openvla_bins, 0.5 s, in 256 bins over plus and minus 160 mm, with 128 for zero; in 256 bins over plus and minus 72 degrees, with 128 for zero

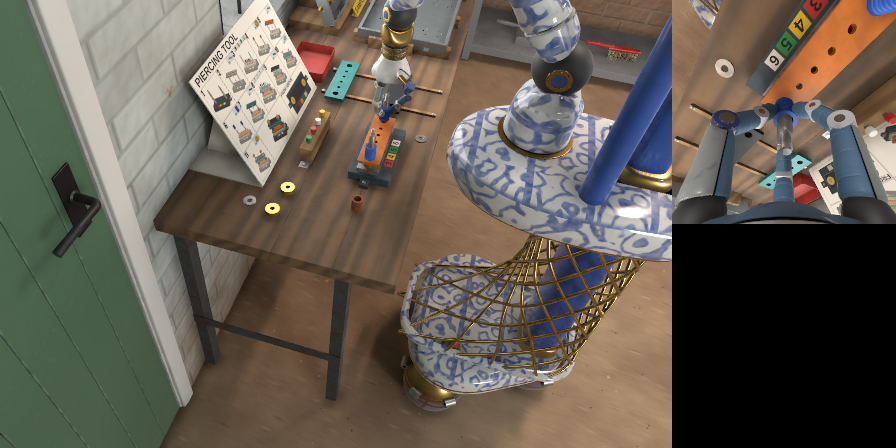R 125 -291 1434, -6 68 73, -99 -12 3, 20, tips 0 -17 146, 17 9 146, -14 8 146. Base. Camera 1745, 5 -66 -75

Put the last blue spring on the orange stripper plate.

127 132 133 128 128 128 9 128 121 131 137 133 134 120 132 133 128 128 128
